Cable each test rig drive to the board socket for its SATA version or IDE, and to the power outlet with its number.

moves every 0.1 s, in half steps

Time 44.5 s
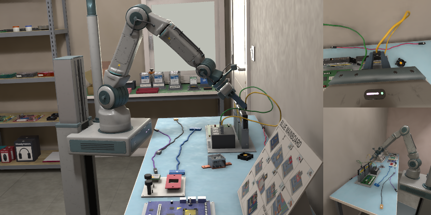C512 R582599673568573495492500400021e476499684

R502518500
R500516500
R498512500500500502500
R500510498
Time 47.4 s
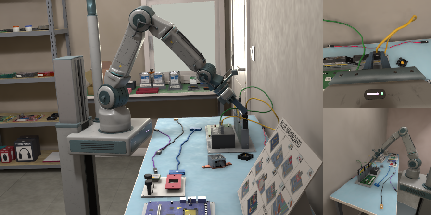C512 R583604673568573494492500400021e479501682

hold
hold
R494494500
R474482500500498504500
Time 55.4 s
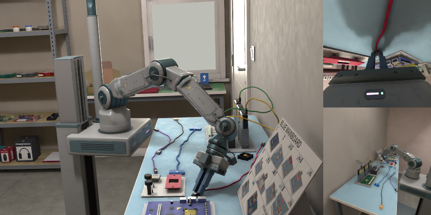C512 R520643558452578460564500423011e498551638

hold
hold
R500500500500500500515
hold
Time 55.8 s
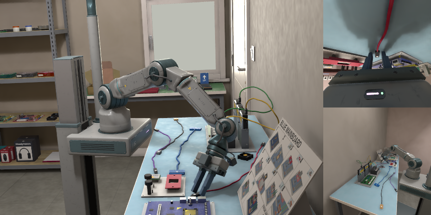C512 R521643558452578460564500423026e498552638

hold
hold
R502488504500502500500
R507466513500506500500
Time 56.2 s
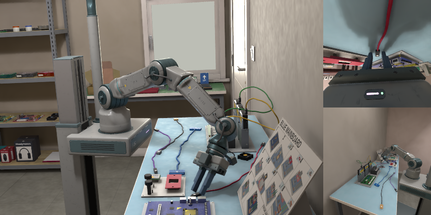C512 R521641559451578461563500422026e498551638

R513452531502516498500
R518452554502532498500
R522462574502546498500
R525476588502554498500
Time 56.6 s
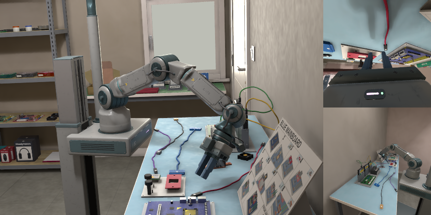C512 R525632572445580476540500409026e500548642

R528484595502560498500
R532488599502562498500
R538492597502562498500
R542492598502562498500
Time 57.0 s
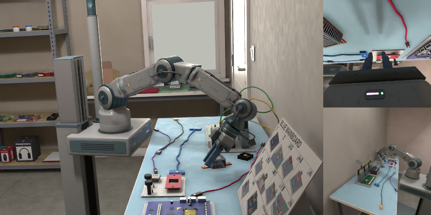C512 R532629593441581503496501400026e505550645

R544494596502562498500
R549496592502562500500
R555496591504562502500
R559498589504562502500
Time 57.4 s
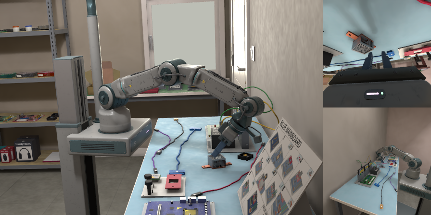C512 R543628613448580530453502412026e508554647

R563500586504562504500
R567502582506562504500
R574504580510562505503
R576504577512562505500
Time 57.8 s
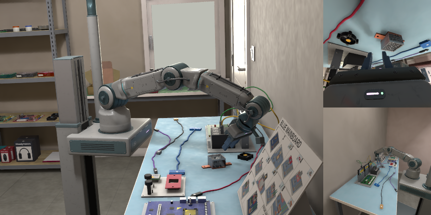C512 R558628630464576554418502442029e511558648

R582506575513560507500
R586506573515560507500
R590508574520558506500
R592508574524558504500
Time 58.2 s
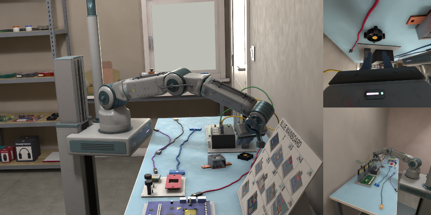C512 R577629647487566574402502482029e513564649

R594510578528556504500
R596512582528554500500
R585518583526546498500
R570522580520534498500
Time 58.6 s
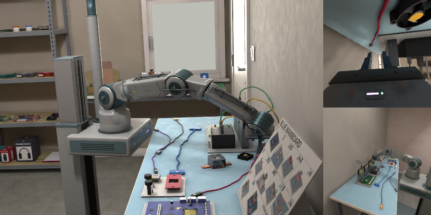C512 R595632664515551585401500517029e515566650

R551526568512522499500
R534526553506512499500
R519518536
R509510517
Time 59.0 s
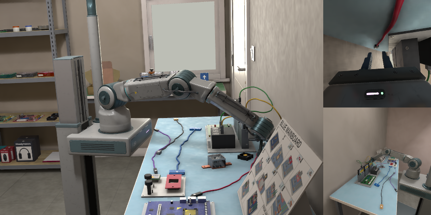C512 R602636675521547586403500524029e517567653

R502504504
hold
hold
hold
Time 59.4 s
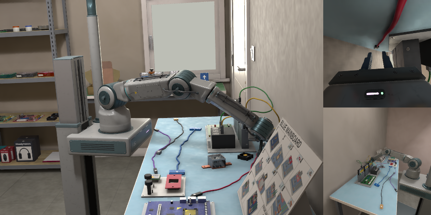C512 R602637675522547586403500525029e517567653

hold
hold
hold
R500500502
R501500508500502500500
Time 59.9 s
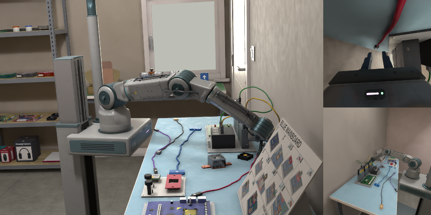C512 R602637675522547586403500525029e517567653

R503500514
R503500512
R501500508
hold
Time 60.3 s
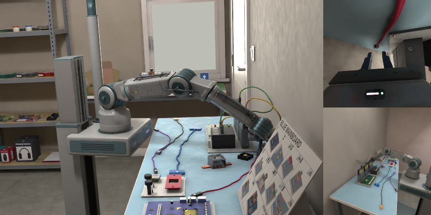C512 R602637677522547585403500525029e517566654

hold
hold
R500514500
R500526500500498500500
R500526502
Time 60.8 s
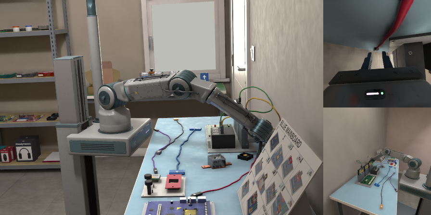C512 R602640677522547586403500525029e518568654

R500518502
R500508500
hold
hold
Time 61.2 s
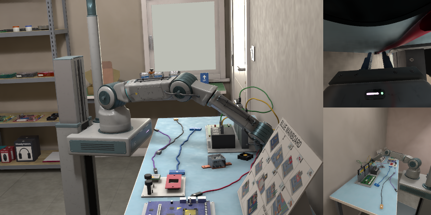C512 R602642678522547586403500525029e518570654

R500500500500500500471
hold
hold
hold
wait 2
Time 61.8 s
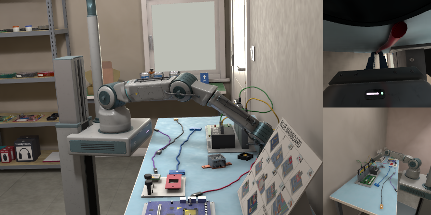C512 R602642678522547586403500525011e518570654

R496492478498500500500
R490480453496498500500
R478468430490492501500
R463462419482486504500
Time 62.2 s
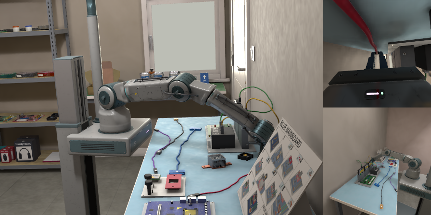C512 R600638669519550584402501522011e517570652

R445452413469476505500
R431446414459466505500
R428436428456460502500
R428426444454458500500
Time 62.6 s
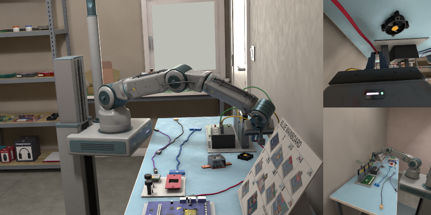C512 R587627651501571570400502500011e514558652

R433416462454456496500
R440406475456456494500
R451400492459454491500e459382555
R459396505459452487500
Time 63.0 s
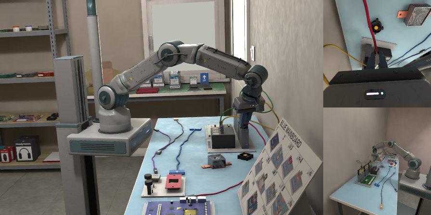C512 R574607644487590541405502468011e507533662

R468390521461452485500
R479388534463452483500
R492390548468452479500
R501394560470454477500
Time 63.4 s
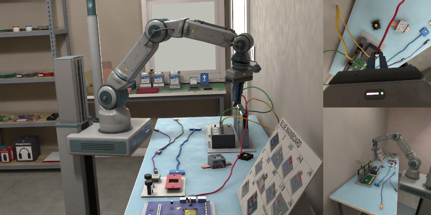C512 R569584651491599511423500436011e494511678

R512404573472454476500
R521418582472452474500
R529446585476452470500
R531480581479452468500
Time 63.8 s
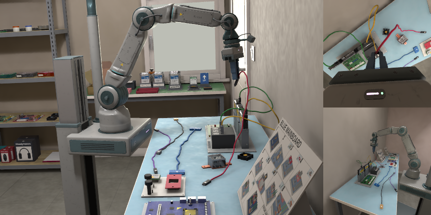C512 R573567668512599491451498413011e480499692

R531530565483452466500
R528572544485454467500
R524594524490460471500
R519596510494468477500
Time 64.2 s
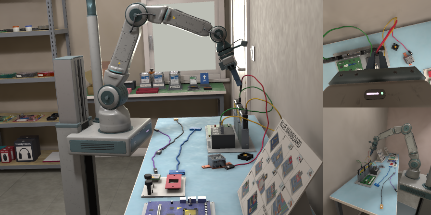C512 R579579679538592488482495402011e474496695

R518582499497480484500
R518562496499488490500
R512536495
R506518497
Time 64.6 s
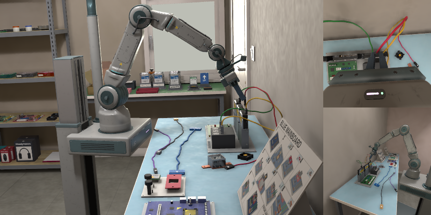C512 R582592679547588492492495400011e478498692

hold
hold
hold
hold
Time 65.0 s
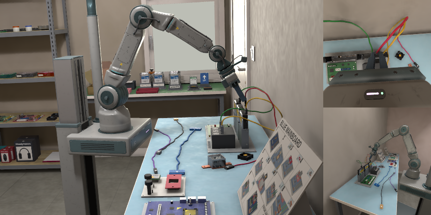C512 R583593679547588492492495400011e479498692

hold
R500512498
R498522496
R498524496500498500500
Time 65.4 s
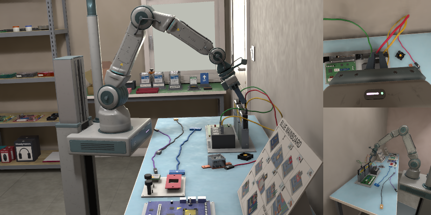C512 R583596678547588492492495400011e480499692

R498520496
R500516498
R500512498
R500510500
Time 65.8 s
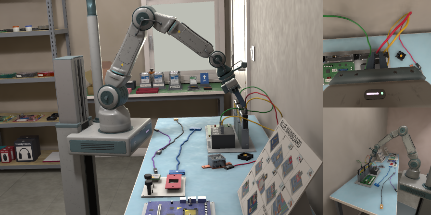C512 R583599678547588492493495400011e481500691

R500512500
R500518500
R498524500
R498528500
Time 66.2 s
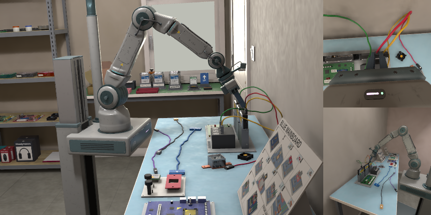C512 R583600678549587492493495400011e482500691

R498532500
hold
R500530500
hold
hold
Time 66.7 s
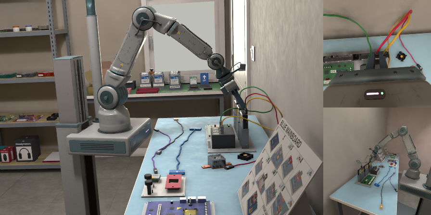C512 R583600678549587492493495400011e482500691

R500520500
R500512500
R500506500501500506500
R500498500
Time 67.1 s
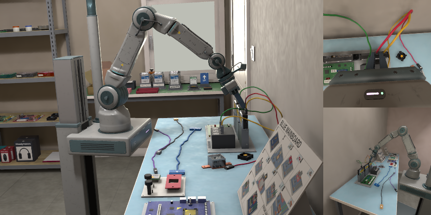C512 R583600678548587492493495400011e482500691

hold
hold
hold
R500496500500500500510
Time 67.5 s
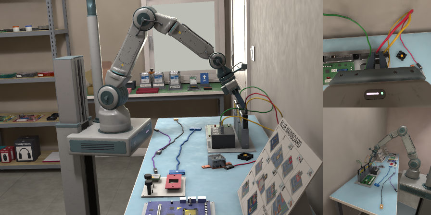C512 R583600678547588493493495400011e482500691

R500496500500500500505
R498498500
hold
R490494501500500502500
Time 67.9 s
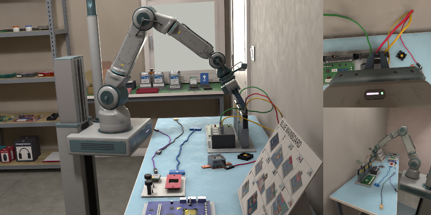C512 R583600678547588493493496400016e482500691

R471482506500498504500
R449472510499492510500
R431468514498484520500
R417474513498476530500
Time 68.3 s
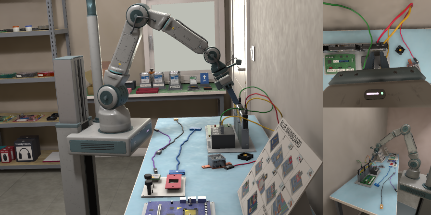C512 R573595680540591495499494400016e474496692

R411486511497470538500
R407502506494466544500
R406518498490462543500
R406530492488460543500
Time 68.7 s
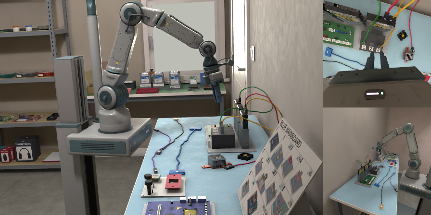C512 R553595681513599496526493404016e468494693

R409540486486460543500
R411550483483460541516
R415556479481460539500
R418560475479460536500
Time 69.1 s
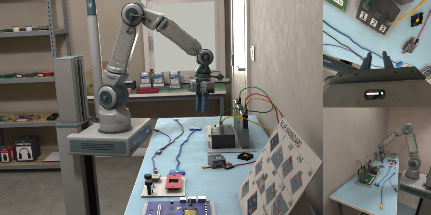C512 R534604677486598484555494417032e471495693

R422562473477462536500
R426562474473462534500e539516495
R428562472471460532500
R432560472470460528500
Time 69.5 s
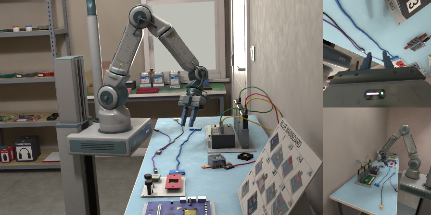C512 R517618671471587459578497438032e479498692

R436558473468462525500
R444552475468466521500
R454546478473470516500
R465540483479478510500
